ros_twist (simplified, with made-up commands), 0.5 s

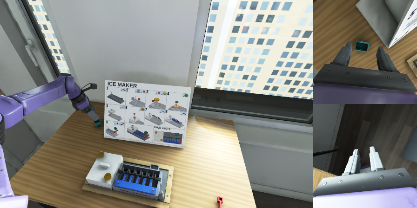R 310 -549 233, 23 -30 -93, -78 -62 0, 27. L 572 541 97, 24 -20 -95, -64 -77 0, 64. Base. Camera 132 29 641, 73 27 -63, 34 -94 0

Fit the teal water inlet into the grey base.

right_twist: {linear: {x: 0.000, y: 0.000, z: 0.000}, angular: {x: 0.00, y: 0.00, z: 0.00}}
right_gripper: {position: 0.027}
left_twist: {linear: {x: 0.005, y: 0.001, z: -0.016}, angular: {x: 0.00, y: 0.00, z: -0.02}}
left_gripper: {position: 0.064}
cmd_vel: {linear: {x: 0.000, y: 0.000}, angular: {z: 0.000}}
